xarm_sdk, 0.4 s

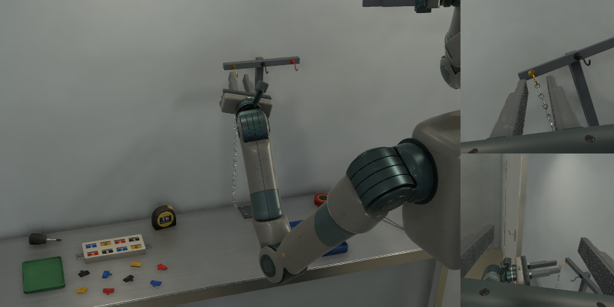R 474 16 767, 51 86 -7, 86 -52 -4, 128. L 722 228 500, 94 -32 12, -29 -94 -20, 30. Camera -842 1038 1160, 80 -40 -45, -44 -90 2
right.set_servo_cartesian([474.0, 15.7, 767.1, -151.9, -85.3, 31.0])
right.set_gripper_position(850)
left.set_servo_cartesian([721.8, 227.6, 499.9, -58.6, -76.3, -139.4])
left.set_gripper_position(197)

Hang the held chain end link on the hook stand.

right.set_servo_cartesian([473.9, 15.9, 767.1, -152.5, -85.4, 31.5])
left.set_servo_cartesian([675.3, 242.1, 492.4, -99.0, -78.4, -98.0])
left.set_gripper_position(387)
